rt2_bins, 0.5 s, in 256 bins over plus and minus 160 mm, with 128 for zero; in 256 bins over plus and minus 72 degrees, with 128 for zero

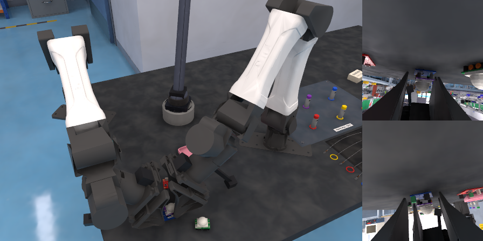R 372 41 15, -37 64 -67, -86 -50 0, 48. L 347 79 20, 41 -62 -67, 86 50 5, 42. Camera 742 186 590, -76 -18 -62, -23 97 0

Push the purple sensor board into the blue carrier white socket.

0 152 86 173 128 128 127 92 102 168 178 129 126 128 113
